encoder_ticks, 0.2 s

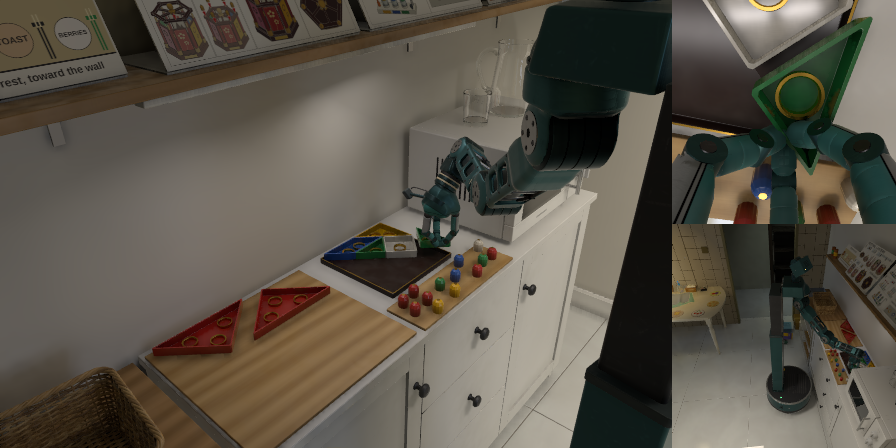R joints 36 45 49 37 -110 68, 526 -248 854, 4 -2 -100, -13 -99 2, 0, tips 0 -7 151, 10 6 152, -5 3 151. Torso joints 683. Base. Camera -306 685 1568, 71 -52 -47, -60 -80 -4
2460,2561,2610,2469,802,2826,0,0,-7,151,10,6,152,-5,3,151,683,0,0,2048

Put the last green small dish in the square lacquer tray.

2460,2559,2582,2465,828,2807,17,0,11,140,-16,-9,132,18,-10,132,683,0,0,2048
